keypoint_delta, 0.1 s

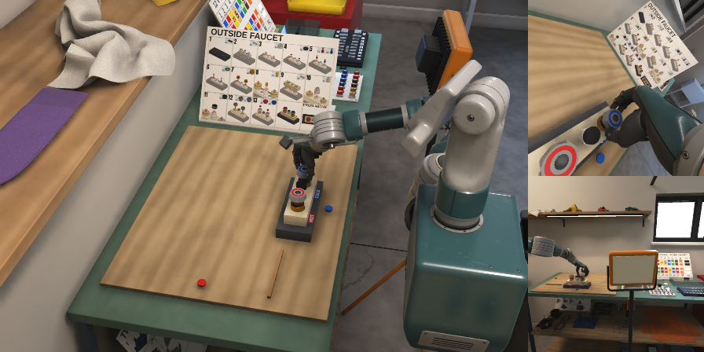R 107 1036 1391, 1 100 3, -31 -2 95, 37, tips 14 20 124, 24 72 125, 6 71 125, -11 43 56, -22 42 51. Base. Camera 1152, 0 60 80, 100 0 0

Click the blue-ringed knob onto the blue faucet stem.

R500503501503499494500499503t500498500i500501500m500501500r500500500l501499501
